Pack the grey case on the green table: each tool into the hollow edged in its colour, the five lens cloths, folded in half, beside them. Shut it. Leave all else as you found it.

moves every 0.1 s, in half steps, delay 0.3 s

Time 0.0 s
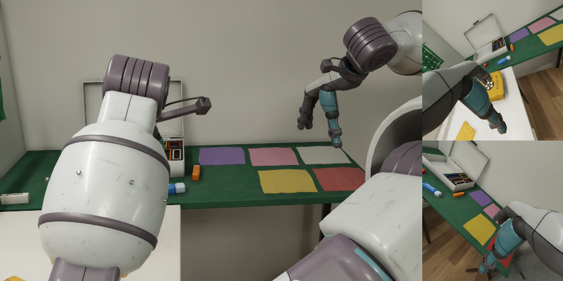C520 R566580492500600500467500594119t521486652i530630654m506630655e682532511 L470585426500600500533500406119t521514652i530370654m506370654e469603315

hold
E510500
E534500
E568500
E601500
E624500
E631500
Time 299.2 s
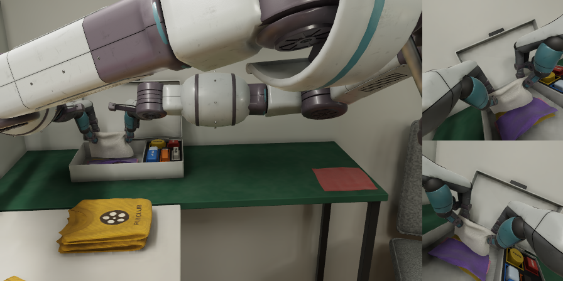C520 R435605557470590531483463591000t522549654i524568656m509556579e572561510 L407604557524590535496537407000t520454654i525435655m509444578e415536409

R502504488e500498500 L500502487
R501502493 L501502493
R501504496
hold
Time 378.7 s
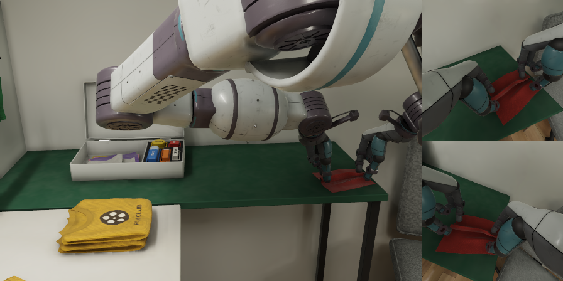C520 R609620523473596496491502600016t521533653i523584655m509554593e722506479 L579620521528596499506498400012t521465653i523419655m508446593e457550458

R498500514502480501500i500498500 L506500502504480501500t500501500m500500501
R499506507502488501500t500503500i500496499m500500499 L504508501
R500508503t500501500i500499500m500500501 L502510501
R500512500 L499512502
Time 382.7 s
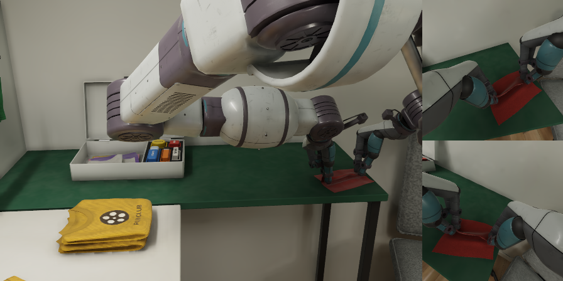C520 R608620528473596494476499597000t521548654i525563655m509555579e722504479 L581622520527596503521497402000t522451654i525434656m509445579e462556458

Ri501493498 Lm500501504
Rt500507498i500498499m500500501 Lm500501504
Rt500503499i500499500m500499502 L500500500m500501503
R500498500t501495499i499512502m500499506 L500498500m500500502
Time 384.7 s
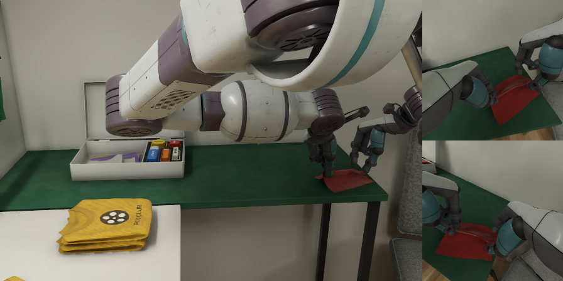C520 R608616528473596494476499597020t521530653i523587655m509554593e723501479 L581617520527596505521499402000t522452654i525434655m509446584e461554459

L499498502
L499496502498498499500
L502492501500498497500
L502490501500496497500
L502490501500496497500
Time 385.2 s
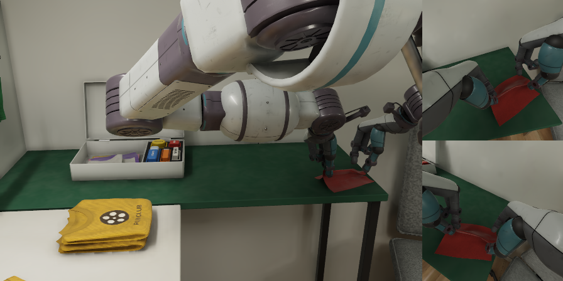C520 R608616528473596494476499597020t521530653i523587655m509554593e723502479 L581616520527596505522499402000t522452654i525434655m509446584e461554459

L502490501501496496500
L502490501501496496500
L500490500500496497500
L500490503500496497500
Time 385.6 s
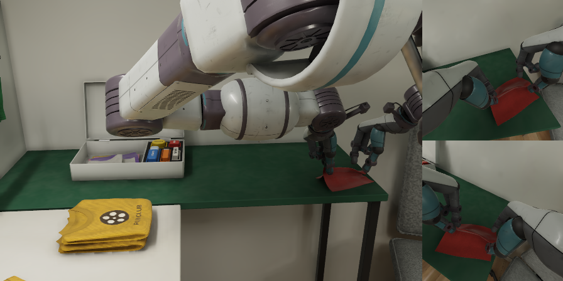C520 R609616528473596494476499597020t521530653i523587655m509554593e723502479 L581614521529596506524499403000t522452654i525434655m509446584e461554458

Rt500501500 L502490501500496497500
L502490501500496497500
L502490501501496498500
L500490503501496498500e499496502
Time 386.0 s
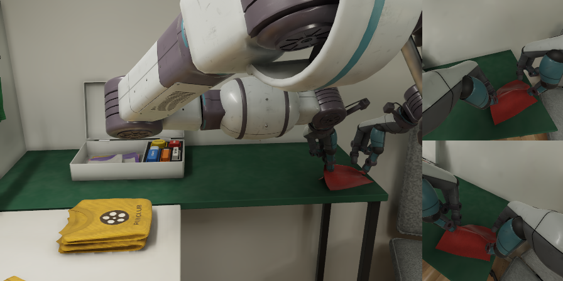C520 R609616528473596494476499597020t521530653i523587655m509554593e723502479 L582612521532595507527498404000t522452654i525434655m509446584e461555458

Le499494502
L500496500
L501500498501500498500
hold
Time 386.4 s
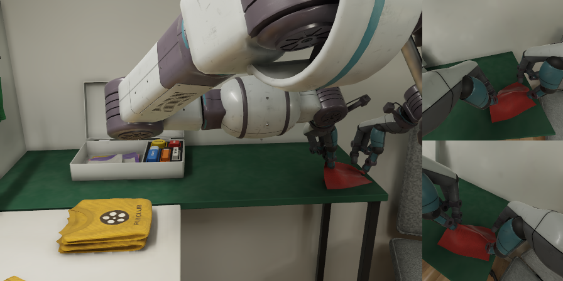C520 R609616528473596494476499597020t522531653i523587655m509554593e723501479 L582610521533594508529498404000t522452654i525434655m509446584e461554458

hold
R497498500i500498500 L499500502
R494498500500498503500t500501500
R490498499499494507500t500504499i500494499m500500498
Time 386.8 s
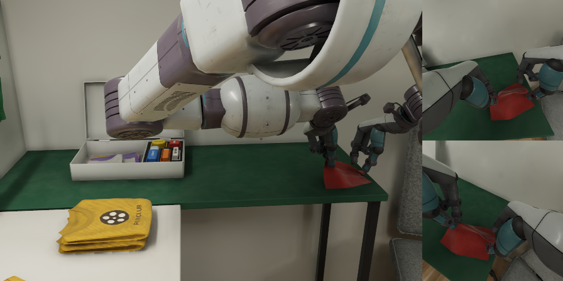C520 R609616528473596494476499597019t522531653i523587655m509554593e723502479 L582610521533594509529499404000t522452654i525434655m509446584e461555458

R487496500498492509500t500499500i500499500m500500499
R484496500498492509500t500501500m500501500
R484498500498490509500m500500501
R483502499498490509500
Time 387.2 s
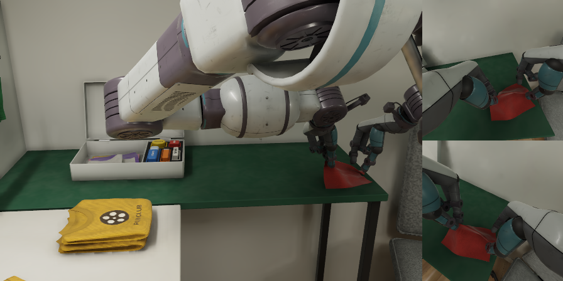C520 R607616528470595493473499596016t522532653i523583655m509554592e723501479 L582610521533594509529499404000t522452654i525434655m509446584e461555458

R486504498499492507500
R486510498499496504500
R488514498
R488516498
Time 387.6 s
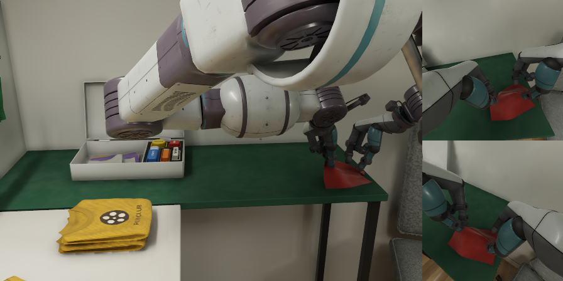C520 R603615528466593489467498594017t522532653i523584655m509554593e723503479 L582610521533594509529499404000t522452654i525434655m509446584e461555458

R493516499
R494516498
R494516498
R494512498
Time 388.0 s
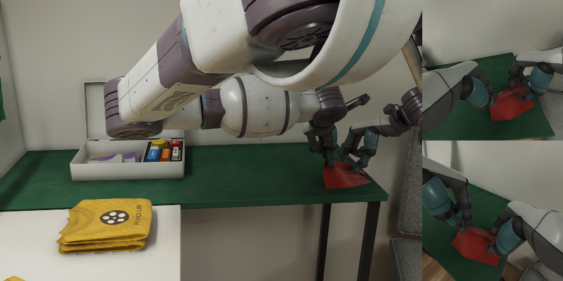C520 R601619527465593489466498594016t522532653i523584655m509554593e722507480 L582610521533594509529499404000t522452654i525434655m509446584e461555458

R496508499
R498504499
hold
hold
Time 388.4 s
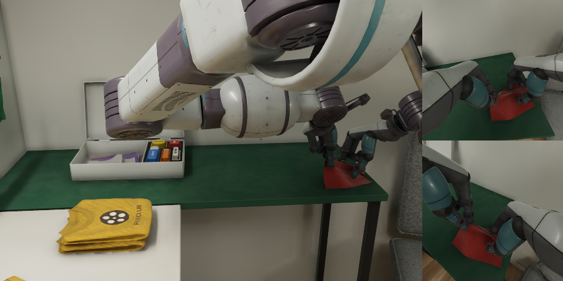C520 R600621527465593489466498594016t522532653i523584655m509554593e721509480 L582610521533594509529499404000t522452654i525434655m509446584e461555458

hold
Rt500503500i500495499
R499500502t500504501i501493500
Rt500504500
Rt500504500i501495500
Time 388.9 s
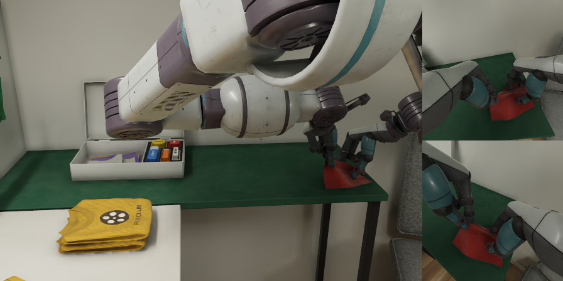C520 R600621527465593489466498594016t522533653i523584655m509554593e721510480 L582610521533594509529499404000t522452654i525434655m509446584e461555458

Rt499505500i500494500
Ri500494500
Rt500504500i501495500
Rt500505500i501494500
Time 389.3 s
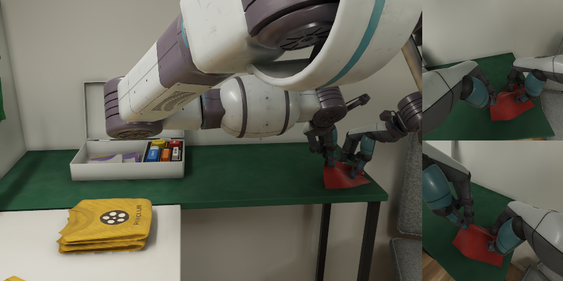C520 R600621527465593489466498594006t522538653i524576655m509554593e721510480 L582610521533594509529499404000t522452654i525434655m509446584e461555458

Rt500505500i500494500
Rt500505500i500494500
Rt500505500i501494499
Rt500505500i501494499
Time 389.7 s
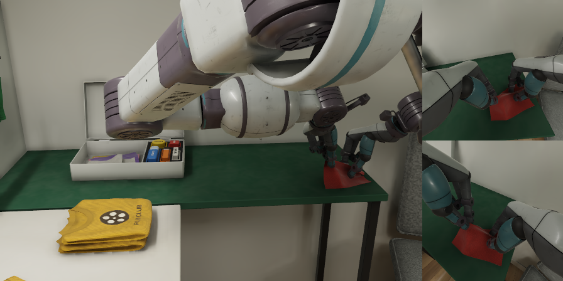C520 R600621527465593489466498594000t521544653i524569656m509554593e721510480 L582610521533594509529499404000t522452654i525434655m509446584e461555458

Rt500506500
Rt500507499
Rt500507498i501494498
Rt501511497i502490497m500500497
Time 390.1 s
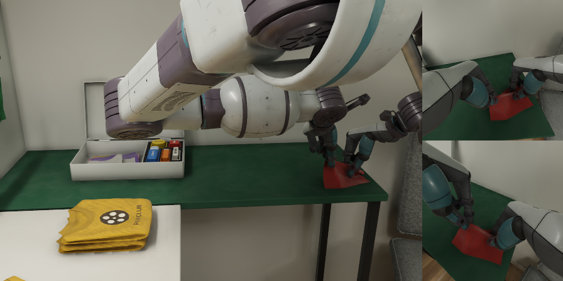C520 R600621527465593489466498594000t521546654i525565655m509554593e721510480 L582610521533594509529499404000t522452654i525434655m509446584e461555458

Rt501513496i502488496m500499496
Rt501514496i502488496
Rm500500496
Rm500500496
R500500503m500500496
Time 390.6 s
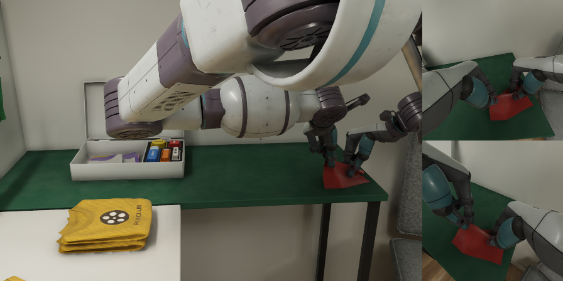C520 R600621527465593489466498594000t521547654i525565655m509553589e721510480 L582610521533594509529499404000t522452654i525434655m509446584e461555458

Rm500500496
Rm500500496
Rm500500496
Rm500500497
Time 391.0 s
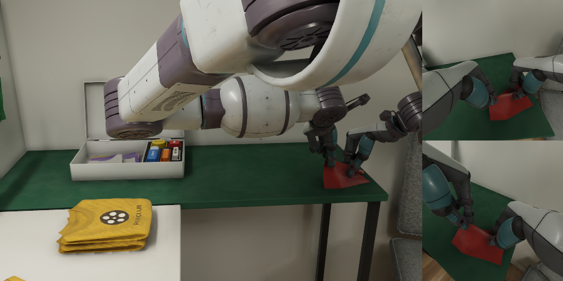C520 R600621527465593489466498594000t521547654i526565655m509554584e721510480 L582610521533594509529499404000t522452654i525434655m509446584e461555458

Rm500501497
hold
Rm500502499
hold
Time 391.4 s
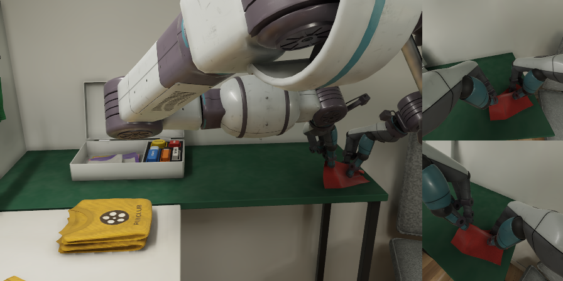C520 R600621527465593489466498594000t521547654i526565655m509556579e721510480 L582610521533594509529499404000t522452654i525434655m509446584e461555458

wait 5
R500498500 L500498500
R500496500
R500492500 L500496500
R498492499 L499496502500502500500
R498490499 L499494502
R498490499502502501500 L499494502500502500500
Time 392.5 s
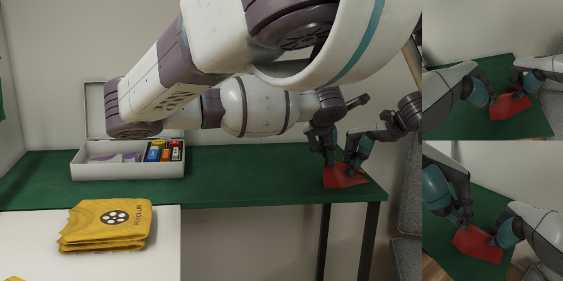C520 R600621527465593489466498594000t521547654i526565655m509556579e721509480 L582610521533594509529499404000t522452654i525434655m509446584e461555458

R500486500 L499492502501504498500
R501486498 L497492503
R501484498 L497492503501504498500
R500486497501502498500 L500492503
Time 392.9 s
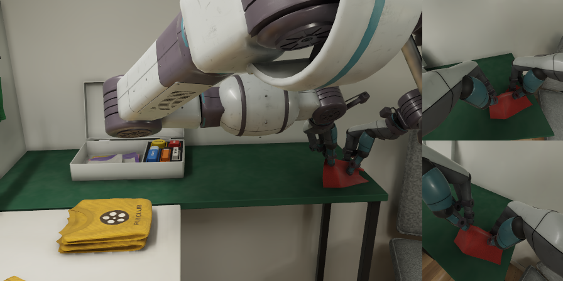C520 R599619527464593490467498594000t521547654i526565655m509556579e721508480 L582609522533594509528499404000t522452654i525434655m509446584e460554458

R498486499 L499490502502504501500
R498486499 L499492502
R500486500500502500500 L497492503503504500500
R500488500 L497492503e493490502
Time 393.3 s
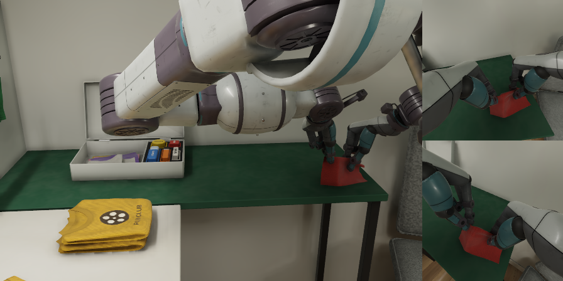C520 R599616527464593491468497595000t521547654i526565655m509556579e722506480 L581607522534594509525500403000t522452654i525434655m509446584e459553458

R499486502 L497490503501502498500
R499486502 L497490503501504498500
R499486502502502501500 L497492503
R500488500 L497492503503504500500
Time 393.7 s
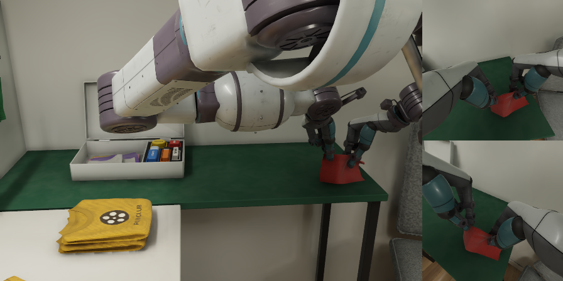C520 R599613527464593491469497595000t521547654i526565655m509556579e722504479 L581605523534594509523501403000t522452654i525434655m509446584e457551458

R500488500501502498500 L496492502
R499488502501502498500 L495492503502504501500
R497488500 L495494503
R499488502 L496494505501504498500
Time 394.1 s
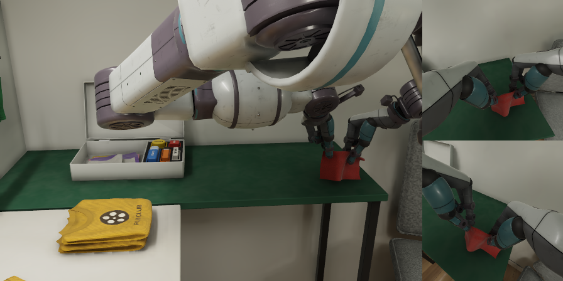C520 R599610527464593492469496595000t521547654i526565655m509556579e723502479 L580603524535593510520502402000t522452654i525434655m509446584e456549458

R499488502500502500500 L496492505
R500488500 L495492503501502498500
R500488500 L495492503503504500500
R500490503501502498500 L495494503
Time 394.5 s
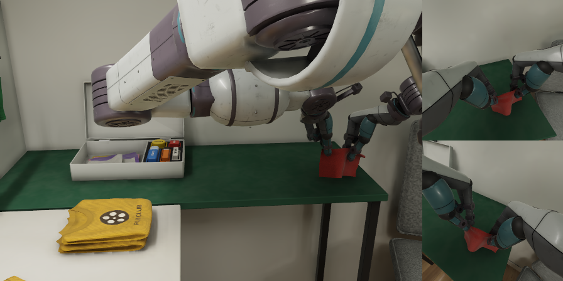C520 R599607528464593493471496595000t521547654i526565655m509556579e723501479 L579601524535593510518503402000t522452654i525434655m509446584e454548457

R499490502 L496494505
R499492502 L496494505500502500500
R499492502502500501500 L495494503
R500494500 L495496503501502498500e492488501
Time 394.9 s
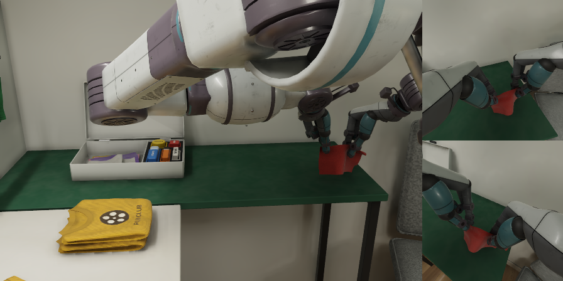C520 R599605528465593494472495596000t521547654i526565655m509556579e723500479 L578600525536593510516505401000t522452654i525434655m509446584e453547457

R500496500 L496498502501502498500e494492500
R499496502500502500500
hold
hold
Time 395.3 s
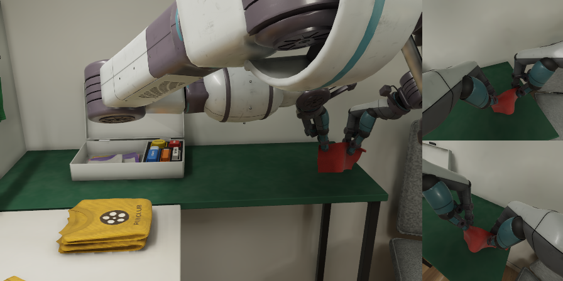C520 R599604528464593495472495596000t521547654i526565655m509556579e723499478 L577599526536593510515505401000t522452654i525434655m509446584e452545457

hold
hold
hold
hold
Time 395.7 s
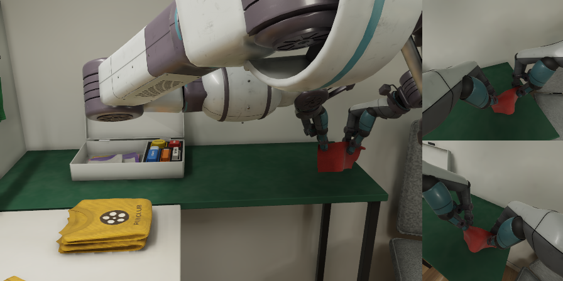C520 R599603528464593495473495596000t521547654i526565655m509556579e723499479 L577599526536593510514505401000t522452654i525434655m509446584e451545457

R497500500 L497498500
R492498501 L493496502
R486498501500500503500 L488494505502502501500
R482498503 L483494504
R478498505499500504500 L479492506500502500500
R474496507499500504500 L476490506501502498500
R468496507500502506500 L472488508501502498500
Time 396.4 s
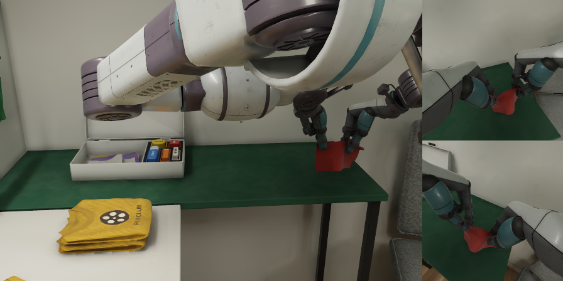C520 R597603528463593495473494596000t521547654i526565655m509556579e722501479 L576598526536593510514506401000t522452654i525434655m509446584e450544456

R465496507500502506500 L469488508501504498500
R464496506500502506500 L467488509e473474485
R464496509500500506500 L465488510
R462498508500500506500 L467488509502502501500
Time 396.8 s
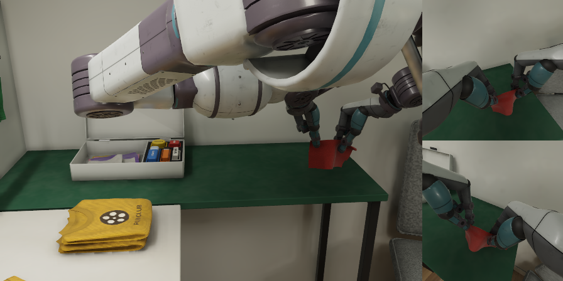C520 R590602530460591495474494596000t521547654i526565655m509556579e721508481 L570596528537592510512506401000t522452654i525434655m509446584e445542453

R462500508500502506500 L465490510502504501500
R462498508502502507500 L465488510501504498500
R462496508502502507500 L465488510501504498500
R462498508500502506500e483530517 L467490509
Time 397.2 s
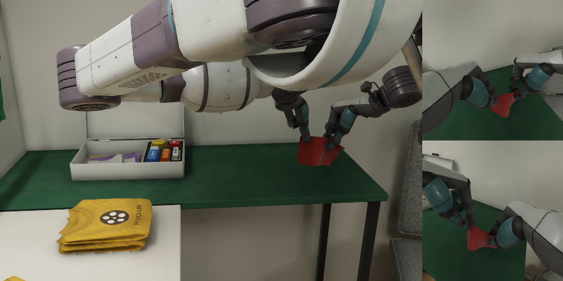C520 R582602531456590495474493596000t521547654i526565655m509556579e718515484 L563593530536593511510507401000t522452654i525434655m509446584e440537450

R461498506500502506500e480532517 L465490510503502500500
R461498509500500506500 L464490512501502498500
R460498508499500507500 L465490510501502498500
R460498508499502507500 L464492509500504500500e476476485
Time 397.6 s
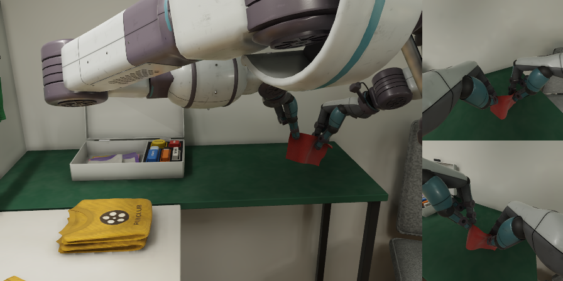C520 R575601533453588496476491597000t521547654i526565655m509556579e715522487 L556591532537592511508508401000t522452654i525434655m509446584e435534446

R460498508500502506500 L464492509e478476486
R460498508500502506500 L463490510503502500500e479478482
R461498509500500506500 L464490512503502500500
R460500508500500506500 L463492510501504498500
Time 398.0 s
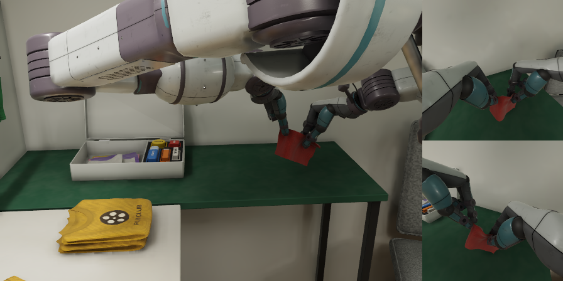C520 R566601534449586496477490597000t521547655i526565655m509556579e710530489 L549589534538592510506509401000t522452654i525434655m509446584e430529442

R460502508500502506500 L463492510
R458500509500502506500 L463490510501502498500
R458500509500502506500 L463492510502502501500
R457500508502502507500 L463492510502504501500
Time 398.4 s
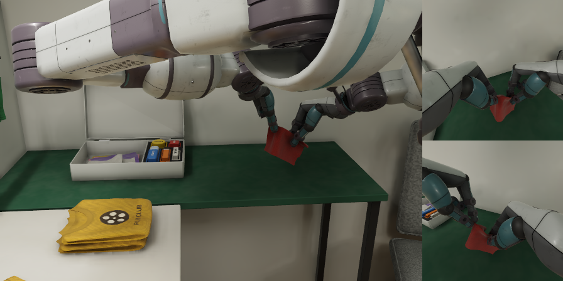C520 R558600536445584497478489597000t521547655i526565655m509556579e705538492 L541588536539592511504510401000t522452654i525434655m509446584e426526438

R458500506502502507500 L461494512
R458500509500500506500 L461492512501502498500
R458500509499500507500 L463494510501504498500e484476484
R457502508499502507500e466530513 L461494512e484474484
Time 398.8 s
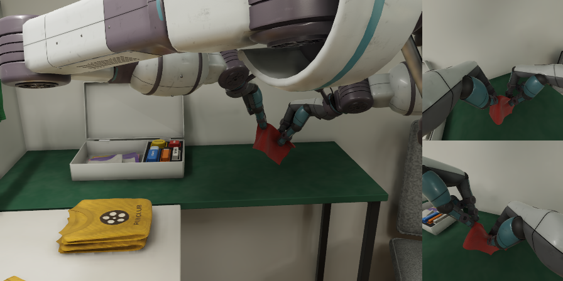C520 R548600538441581498480488597000t521547655i526565655m509556579e699546494 L533586538538592511502511401000t521452654i525434655m509446584e423522434

R457504508500502506500 L460494513503502500500e487476484
R455502510500502506500 L461492512503502500500e487480484
R455502510500502506500 L461494509
R460504508500502506500 L464496509500502500500
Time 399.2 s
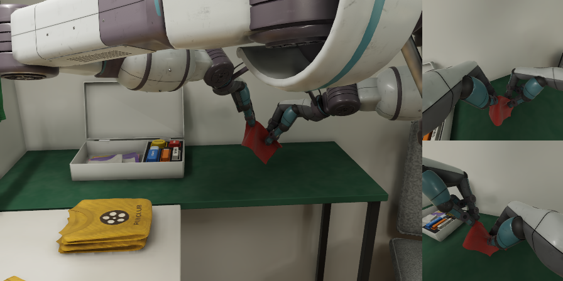C520 R540600540438579498481488597000t521547655i526565655m509556579e692552497 L526584540539591511500512401000t521452654i525434655m509446584e420517431

R462500508500500506500 L468494510501504498500
R471502507500500506500 L472498508
R475502505 L478498508
R482502503500502503500 L482496506
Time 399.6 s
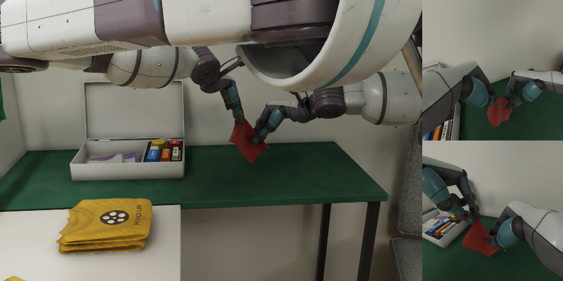C520 R530601542435576498482487597000t521547655i526565655m509556579e685559498 L517583543540591512498514401000t521452654i525434655m509446584e417514428

R486500501 L487498503
R493500502
hold
hold
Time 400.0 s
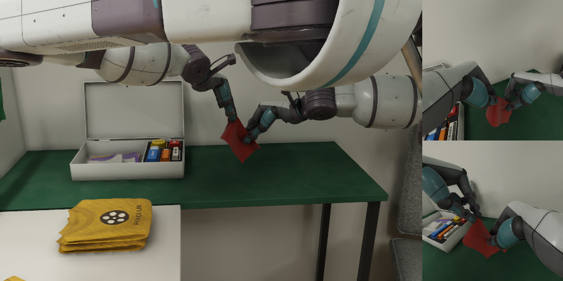C520 R526601542433574499483486598000t521547655i526565655m509556579e681562499 L513582544540591512497514401000t521452654i525434655m509446584e416512427

hold
L500500500
hold
hold
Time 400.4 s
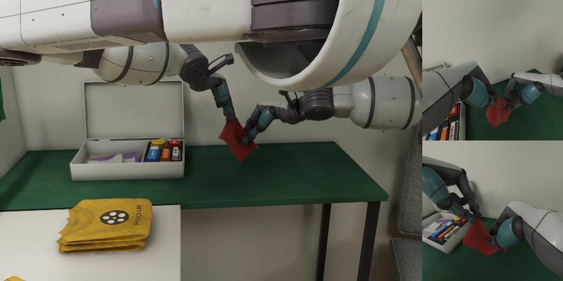C520 R525601543433574499483486598000t521547655i526565655m509556579e681562499 L513583544540591512497514401000t521452654i525434655m509446584e416512427

hold
hold
hold
Rt500507497i500494498m500499502
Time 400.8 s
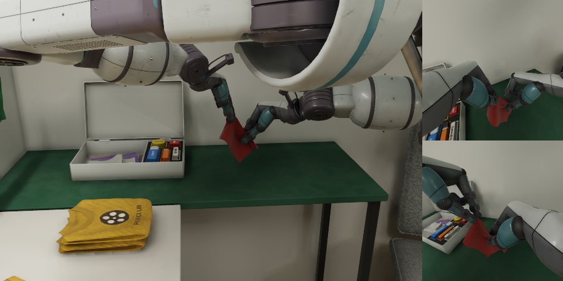C520 R525601543433574499483486598000t521547655i526565655m509556579e681562499 L513583544540591511497514401000t521452654i525434655m509446584e416512427

Rt500496499i498507500m500498508
Rt500487499i498515501m500499509
Rt501486499i498520500m500500508
Rt500489500i498514500m500500507
Ri499506499m500499504
Rm500500503
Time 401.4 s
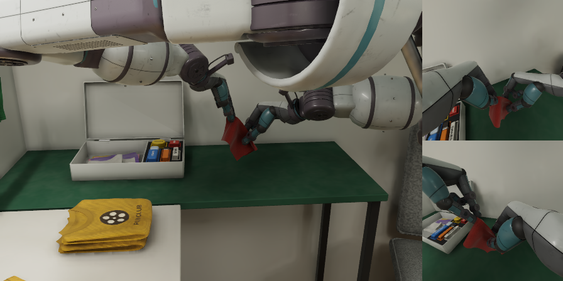C520 R525601543433574499483486598009t521537653i524578656m509554588e681562499 L513583544540591512497514401000t521452654i525434655m509446584e416512427

hold
hold
hold
hold
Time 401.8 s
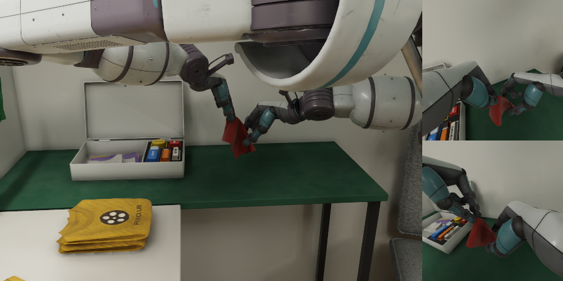C520 R525601543433574499483486598017t521532654i523584655m509554593e681562499 L513583544540591512497514401000t521452654i525434655m509446584e416512427

hold
hold
hold
hold
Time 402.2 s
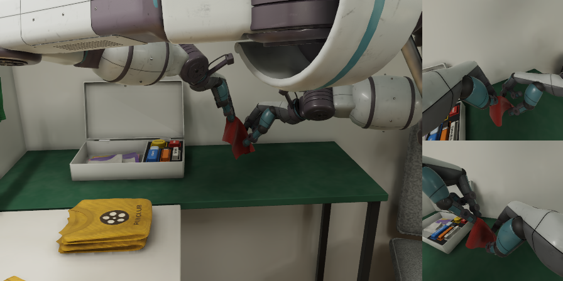C520 R525601543433574499483486598017t521532654i523584655m509554593e681562499 L513583544540591511497514401000t521452654i525434655m509446584e416512427

hold
R500502500
R501504498
R503506500
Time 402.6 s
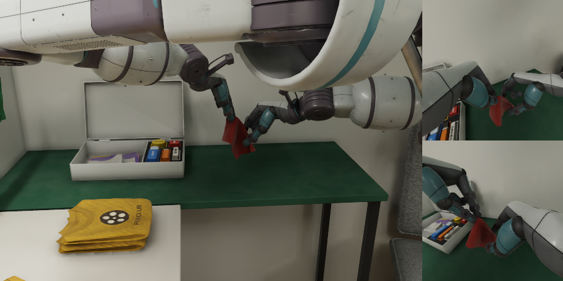C520 R525601543433574499483486598017t521532654i523584655m509554593e681562499 L513583544540591511497514401000t521452654i525434655m509446584e416512427

R503506500
R503508500
R503508500
R502508501
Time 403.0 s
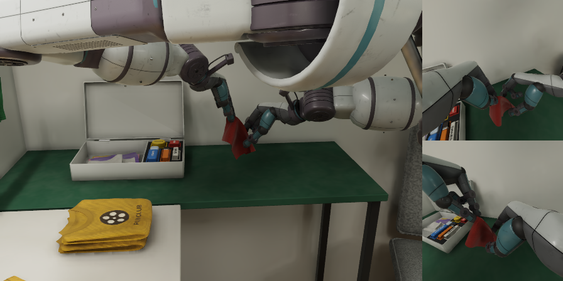C520 R526602543433574499483486598017t521532654i523584655m509554593e681563498 L513583544540591511497514401000t521452654i525434655m509446584e416512427

R502506501
R503508500
R504508501
R503506500
